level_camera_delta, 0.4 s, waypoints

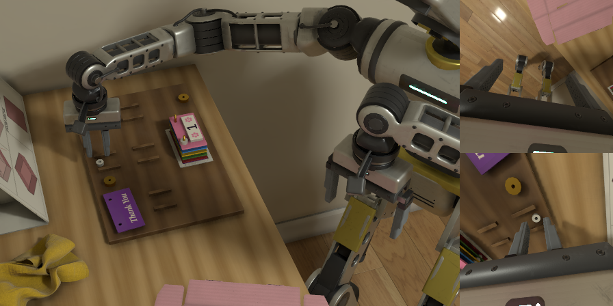R -265 1106 1191, 1 100 0, -99 1 -11, 25. L 221 891 821, 0 100 0, -77 0 63, 110. Base. Camera 1159, 1 68 73, 100 -1 0

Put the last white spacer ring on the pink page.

R500528499500500501500 L500500500 B500500500
